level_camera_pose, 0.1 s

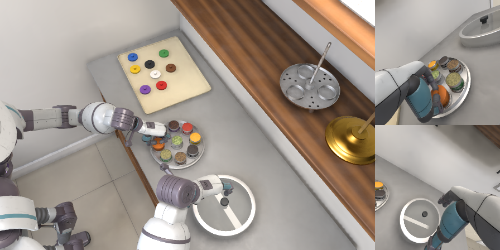R 61 1081 402, 0 100 0, 92 0 40, 119, tips 21 -14 152, 30 130 154, 6 130 155. L -137 1306 747, 7 100 2, -97 7 -25, 3, tips 24 -40 132, 27 -70 134, 9 -56 79. Base. Camera 1353, 0 84 54, 100 0 0
R515770351500600500592500540119t500500500i500500500m500500500 L466826437507600502403507475003t500500500i500500500m500500500 B500500500

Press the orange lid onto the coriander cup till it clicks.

R516770351 L466824437507600502403507475004t500501500i500499500
